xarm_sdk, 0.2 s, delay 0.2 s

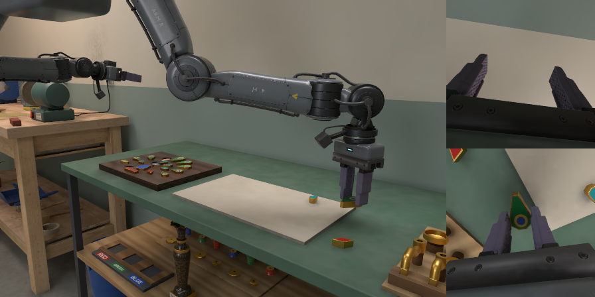R 277 -693 62, 0 0 -100, 42 91 0, 32. L 413 245 305, 98 -3 -17, 4 100 4, 94. Base. Camera -459 -899 323, 77 60 -21, 61 -79 1
right.set_servo_cartesian([276.5, -693.2, 62.3, -180.0, 0.2, 155.5])
right.set_gripper_position(289)
left.set_servo_cartesian([413.4, 245.1, 305.2, 166.6, 79.8, 164.8])
left.set_gripper_position(850)
base.move(0.0, 0.0, 0.0)

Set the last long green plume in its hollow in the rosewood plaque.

right.set_servo_cartesian([309.5, -588.4, 68.8, -179.9, -0.2, 162.6])
right.set_gripper_position(4)
left.set_servo_cartesian([413.5, 245.9, 305.4, 166.3, 79.8, 164.4])
base.move(-0.2, 0.2, 0.0)
